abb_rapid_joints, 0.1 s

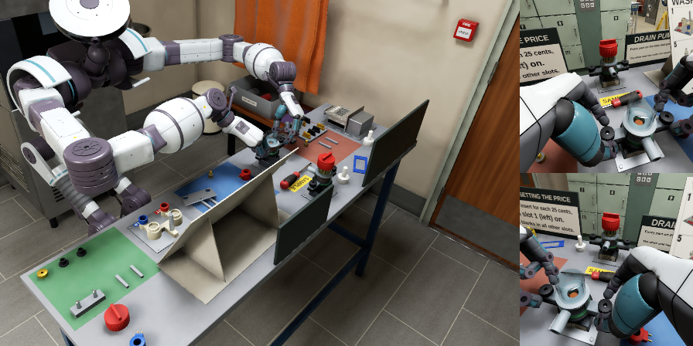R joints 126 28 -89 113 49 -74 114, 743 126 91, 11 46 -88, 97 -23 0, 16, tips 22 32 154, 23 83 155, 8 55 93. L joints 112 66 -72 104 94 -53 32, 772 252 92, -10 -46 -88, -98 22 0, 16, tips 21 -32 153, 23 -83 155, 9 -54 93. Torso joints 327. Base. Camera 1272 -976 915, -34 72 -60, 88 47 6
T_ROB_R: MoveAbsJ [125.6,28.1,-88.9,113.3,49.5,-74.3,114.0], vmax, fine, tool0;
T_ROB_R: g_MoveTo 16.2;
T_ROB_R: Set_thumb [21.6,32.4,153.6];
T_ROB_R: Set_index [22.9,83.5,154.8];
T_ROB_R: Set_middle [8.4,54.6,93.1];
T_ROB_L: MoveAbsJ [112.0,65.5,-71.7,103.8,93.7,-53.4,32.3], vmax, fine, tool0;
T_ROB_L: g_MoveTo 16.0;
T_ROB_L: Set_thumb [21.2,-32.4,153.0];
T_ROB_L: Set_index [22.8,-83.4,155.0];
T_ROB_L: Set_middle [8.7,-54.3,92.6];
Set_torso [327.1];
Set_base [0.0,0.0,0.0];

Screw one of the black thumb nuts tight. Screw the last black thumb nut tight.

T_ROB_R: MoveAbsJ [125.5,28.7,-88.7,113.1,50.2,-72.2,111.4], vmax, fine, tool0;
T_ROB_R: g_MoveTo 16.7;
T_ROB_R: Set_thumb [21.9,32.2,153.6];
T_ROB_R: Set_index [22.9,84.4,154.8];
T_ROB_R: Set_middle [8.4,54.5,93.1];
T_ROB_L: MoveAbsJ [112.1,66.0,-72.0,105.0,91.3,-52.9,35.9], vmax, fine, tool0;
T_ROB_L: g_MoveTo 16.1;
T_ROB_L: Set_thumb [21.4,-32.2,153.3];
T_ROB_L: Set_index [23.0,-83.4,154.8];
T_ROB_L: Set_middle [8.7,-54.3,92.7];
Set_base [0.0,-0.2,0.0];
